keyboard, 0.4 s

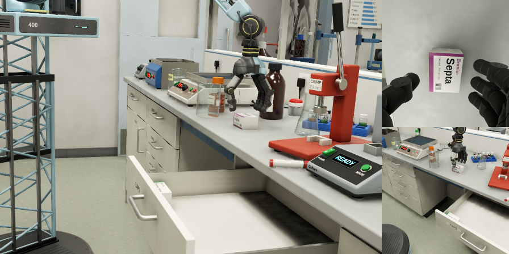R 213 255 1675, 0 100 0, 95 0 30, 82, tips 0 -54 176, 30 52 178, 0 52 178, -30 52 178. Camera 1269, 1 20 98, 100 -5 0

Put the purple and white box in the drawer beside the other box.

> f37 s1 x13 thumb 0 5 0 index 0 -6 0 middle 0 -6 0 ring 0 -6 0
